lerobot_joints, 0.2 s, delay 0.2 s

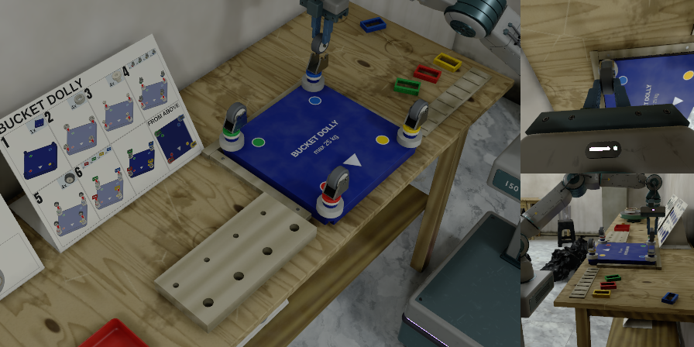R joints 49 48 -48 59 33 85 92, 259 -596 178, 0 -1 -100, 2 100 -1, 21. Torso joints 452. Base. Camera 1440 255 1200, -52 -46 -72, -67 74 1
{"j1.pos": 49.2, "j2.pos": 47.7, "j3.pos": -48.1, "j4.pos": 59.5, "j5.pos": 33.5, "j6.pos": 84.9, "j7.pos": 91.7, "grip.pos": 19, "t1.pos": 451.7, "forward.pos": 0.0, "left.pos": 0.0, "turn_left.pos": 0.0}

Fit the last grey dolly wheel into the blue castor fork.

{"j1.pos": 48.9, "j2.pos": 48.0, "j3.pos": -47.9, "j4.pos": 60.9, "j5.pos": 33.6, "j6.pos": 83.4, "j7.pos": 91.3, "grip.pos": 0, "t1.pos": 451.7, "forward.pos": 0.1, "left.pos": 0.0, "turn_left.pos": 0.0}
